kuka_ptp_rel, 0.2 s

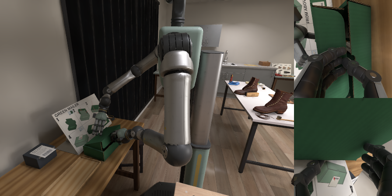R joints 52 30 -87 72 -37 8 9, 537 -21 95, 6 66 -75, -39 71 59, 75, tips 0 -48 145, 23 48 146, 0 46 146, -23 46 147. L joints -6 32 -62 104 26 -21 17, 401 15 95, 72 -44 -53, -44 29 -85, 0, tips 0 6 144, 23 -3 146, 0 -8 147, -23 1 144. Torso joints 922. Base. Camera 115 808 688, 9 -93 -36, -99 -11 1

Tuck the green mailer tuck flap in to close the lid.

R: PTP_REL {A1 0.01, A2 1.24, A3 -1.91, A4 2.50, A5 3.30, A6 -1.64, A7 -2.78}
R: GRIP(73.8)
